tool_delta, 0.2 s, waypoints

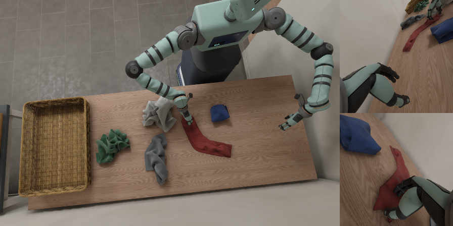R 97 1167 197, 1 100 -3, 43 -3 -90, 41, tips 12 12 104, 18 66 105, 3 66 105. L 627 1036 152, 0 100 0, 61 0 79, 46, tips 13 -10 105, 18 -69 106, 3 -69 106. Base. Camera 1186, -1 98 20, 100 1 0

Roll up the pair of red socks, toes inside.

R500504501499500500501t500501500i500500500m500500500 L500501500500500498501t500500500i500500500m500500500 B499500500
